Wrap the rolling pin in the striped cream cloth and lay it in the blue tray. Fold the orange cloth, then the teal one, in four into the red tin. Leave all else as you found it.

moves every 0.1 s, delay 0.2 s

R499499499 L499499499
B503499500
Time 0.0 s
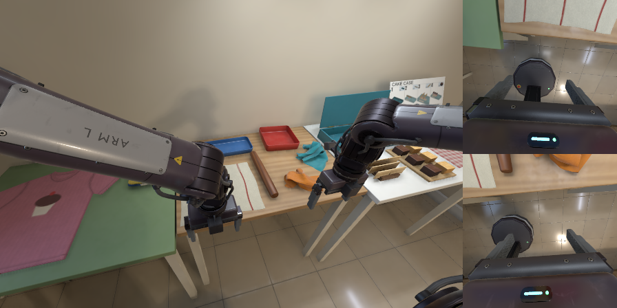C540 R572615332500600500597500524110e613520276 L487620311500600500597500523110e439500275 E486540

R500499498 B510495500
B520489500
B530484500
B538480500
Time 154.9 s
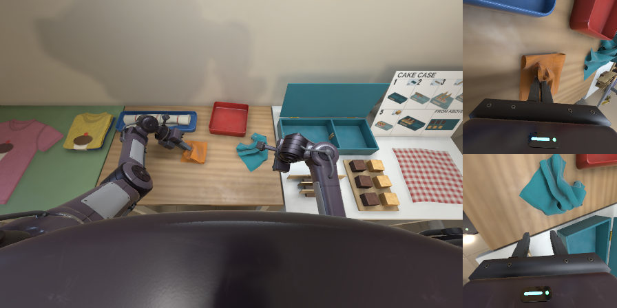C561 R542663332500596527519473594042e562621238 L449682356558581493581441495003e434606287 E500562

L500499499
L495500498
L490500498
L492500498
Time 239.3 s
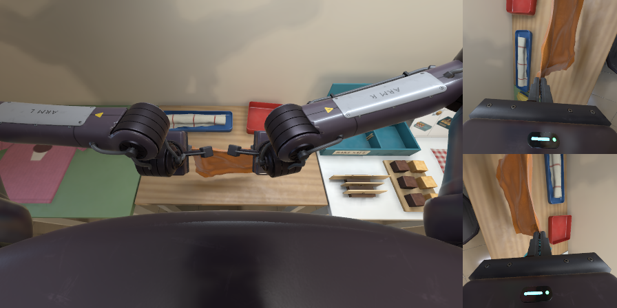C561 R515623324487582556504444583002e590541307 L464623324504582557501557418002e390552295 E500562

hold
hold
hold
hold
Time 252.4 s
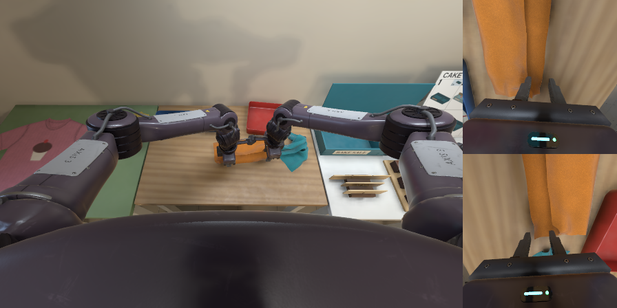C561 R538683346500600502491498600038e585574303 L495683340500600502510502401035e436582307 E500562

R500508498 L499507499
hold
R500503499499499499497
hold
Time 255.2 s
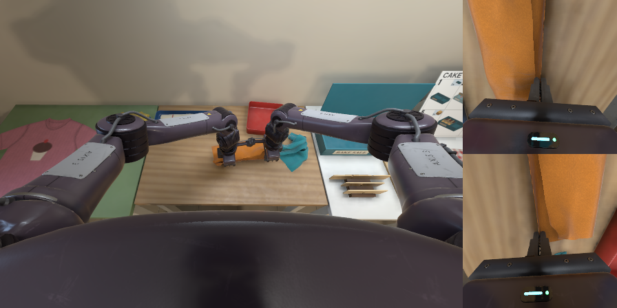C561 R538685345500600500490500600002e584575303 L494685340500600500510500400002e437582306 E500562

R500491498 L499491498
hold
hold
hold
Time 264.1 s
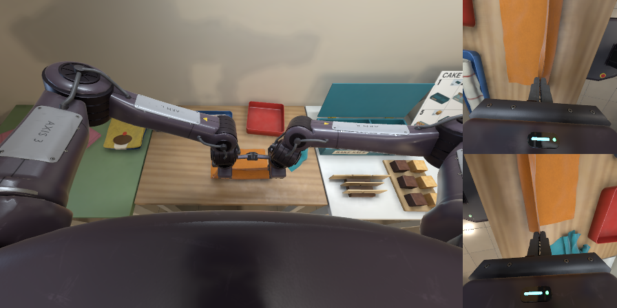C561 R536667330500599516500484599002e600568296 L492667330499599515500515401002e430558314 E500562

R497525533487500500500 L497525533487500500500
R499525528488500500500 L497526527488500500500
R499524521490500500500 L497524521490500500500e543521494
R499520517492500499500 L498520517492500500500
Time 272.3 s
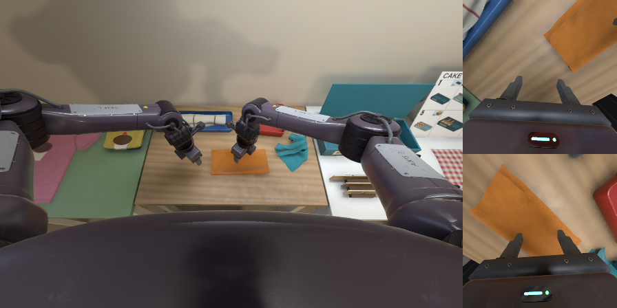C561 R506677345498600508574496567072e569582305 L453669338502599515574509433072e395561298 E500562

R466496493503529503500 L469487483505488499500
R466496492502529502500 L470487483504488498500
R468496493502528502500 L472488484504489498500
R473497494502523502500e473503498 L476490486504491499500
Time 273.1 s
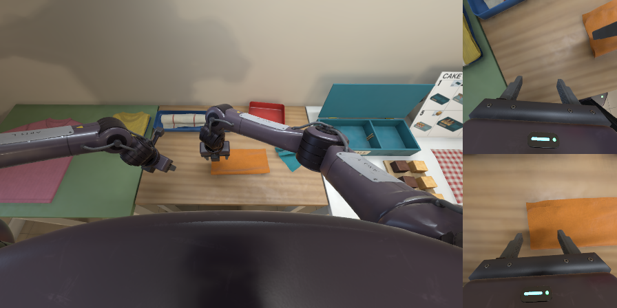C561 R482674341500599514600499503072e550589303 L432660327500596526590511459072e376555275 E500562

hold
hold
R497509500495501499472
R494519501491501498500
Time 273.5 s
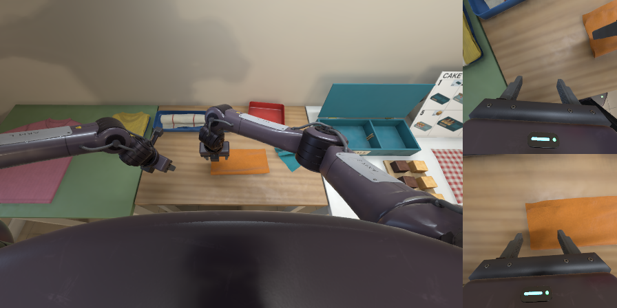C561 R482674341500599514600500503072e549589303 L432660327500596526590511459072e376555275 E500562

R494522502491501498500
R495521501493501498500 L501500500
R499518500496500499500
R502514499
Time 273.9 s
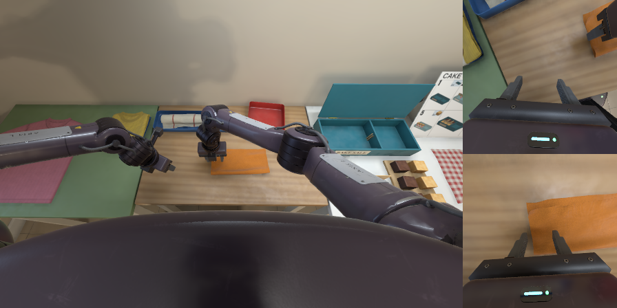C561 R479684342503600501600497501044e534587300 L432660327500597526590511459072e376555275 E500562

R503507499
hold
hold
R502502498
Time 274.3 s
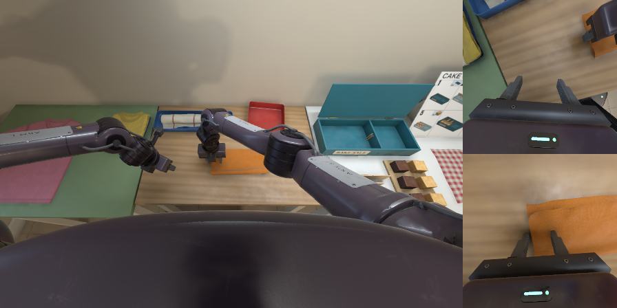C561 R478687343503600500600497502044e529587300 L432660327500596526590511458072e376555276 E500562

R502502498500500499460
R502502498500501499460
R502503497500501500460
R503503497500500499460
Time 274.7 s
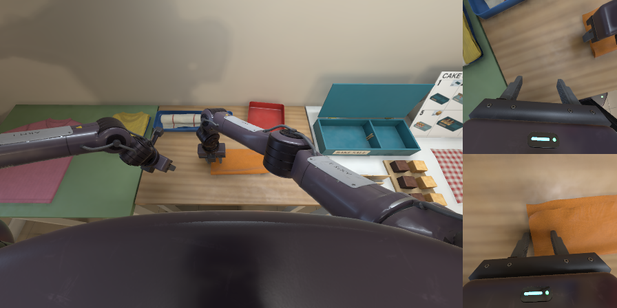C561 R478687343503600500600497502041e529587299 L432660327500596526590511458072e376555276 E500562

hold
hold
hold
R503503497
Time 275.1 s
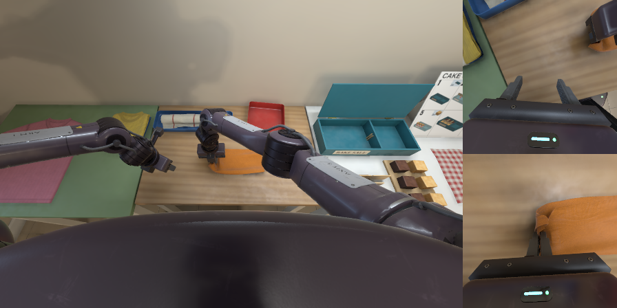C561 R478687343504600500600496502003e528586299 L432660327500596526590511458072e376555276 E500562

hold
hold
hold
hold
hold
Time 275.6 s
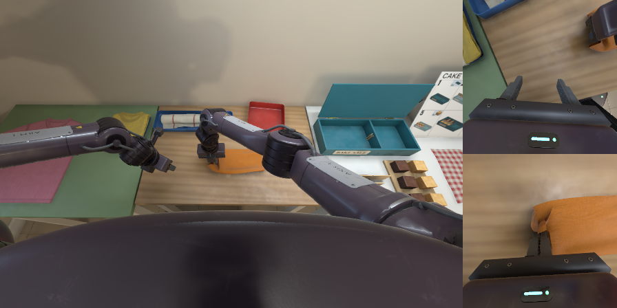C561 R478687343504600500600496502002e529586299 L432660327500596526590511458072e376555275 E500562

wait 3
R503502497
R503496498
R503490498
R502486499
R503486499
R502491498
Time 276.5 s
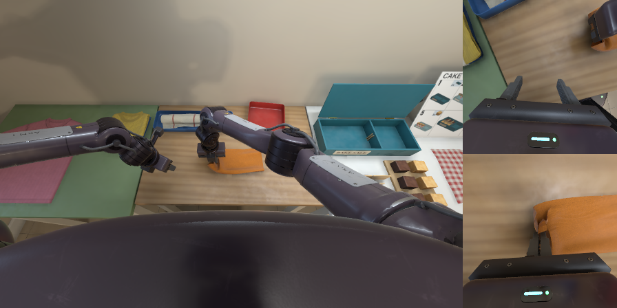C561 R479684342504600500600496502002e532586300 L432660327500597526590511458072e376555275 E500562

hold
hold
hold
hold
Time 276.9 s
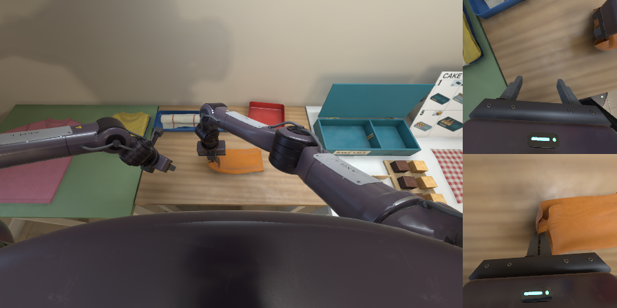C561 R479682342504600500600496502002e533586301 L432660327500596526590511458072e376555275 E500562

hold
R503499498
hold
hold
hold
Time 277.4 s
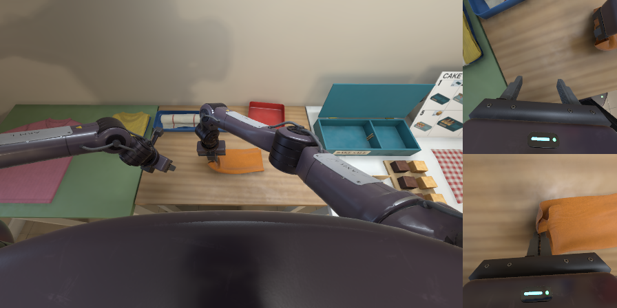C561 R479682342504600500600496502002e533586301 L432660327500596526590511459072e376555275 E500562

R501498499501500501500
R505490499502500505500
R511480499504500509500
R519474499505500511500e559504506
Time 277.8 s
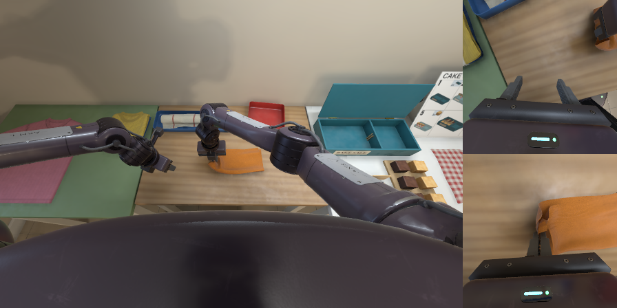C561 R479681342503600501600497502002e539587302 L432660327500597526590511458072e376555275 E500562

R525470499505499513500
R530471499505499515500
R535476499504499515500
R540484500502498515500
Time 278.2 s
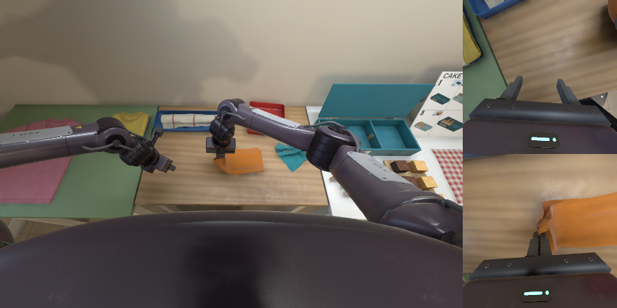C561 R488670342485598508599515503002e568589301 L432660327500597526590511458072e376555275 E500562

R543493501501498515500
R543504501498498515500
R541515500496497515500
R537524500495497514500
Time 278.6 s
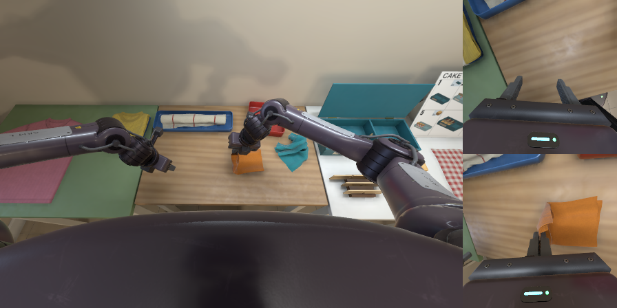C561 R506665343463592510593536506002e593589290 L432660327500596526590511458072e375555275 E500562

R532531500494498512500
R526531500494498509500
R519525500496498507500
R511517499497499504500
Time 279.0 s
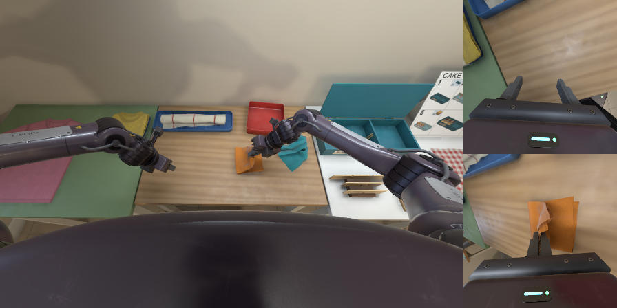C561 R521676343445584501584555505002e596590285 L432660327500596526590511459072e375555275 E500562

R504507498
hold
R501499499
hold
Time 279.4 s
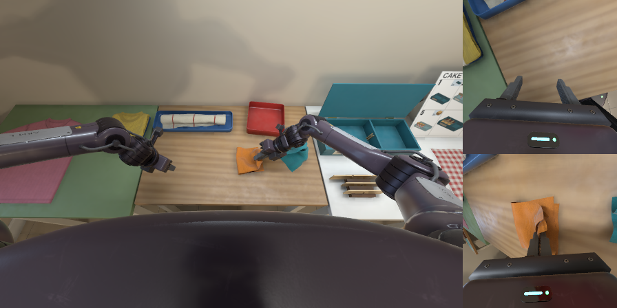C561 R525682343441581497581559504002e595591285 L432660327500597526590511458072e375555275 E500562

hold
hold
hold
R499500499
hold
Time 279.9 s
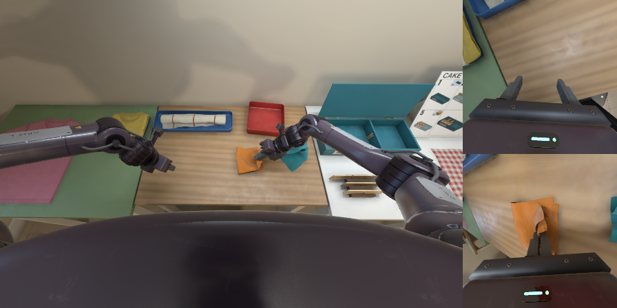C561 R525682344441581497581559504002e595591285 L432660327500597526590511458072e375555275 E500562

R499499499
hold
hold
R500500499500500500524
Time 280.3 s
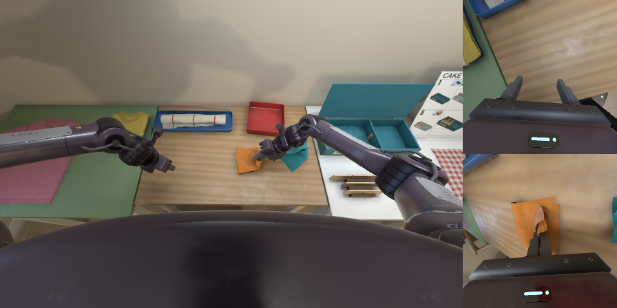C561 R525682344441581497581559504002e594592286 L432660327500597526590511458072e375555275 E500562

hold
R501499499
hold
hold
hold
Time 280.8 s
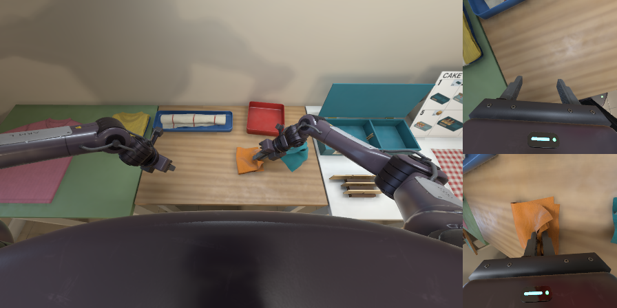C561 R525682344441581497581559504025e594592286 L432660327500597526590511458072e375555275 E500562

hold
hold
hold
hold
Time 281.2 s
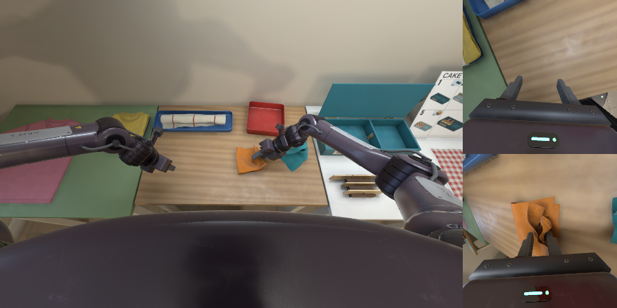C561 R525682344441581497581559504026e594592286 L432660327500597526590511458072e375555275 E500562

R501498499e500496503
R508489499
R514478500501500499500
R508475500503501493500
R497479499505502485500
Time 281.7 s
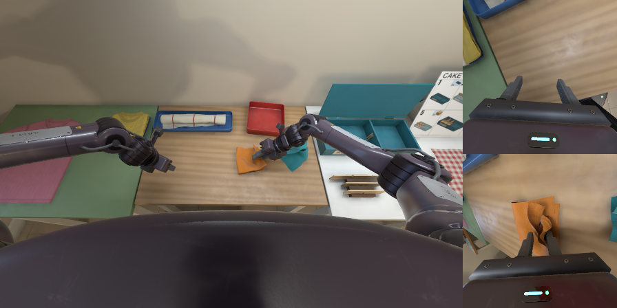C561 R527679344442581497581558504026e598589285 L432660327500597526590511458072e375555275 E500562

R484487498506502480500
R474495498506503477500
R469498499507503476500
R471498498507503477500
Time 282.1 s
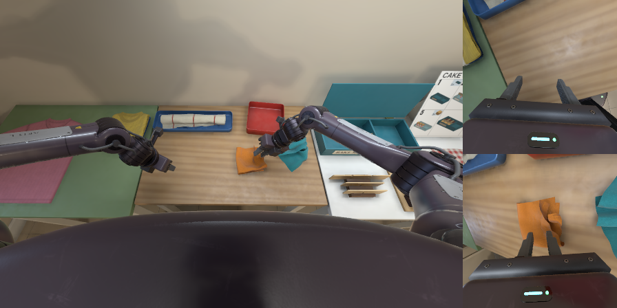C561 R524672344462593505593537505026e596587289 L431660327500596526590511458072e375555275 E500562

R476498498506502480500
R482497499505502484500
R491498499504501491500
hold
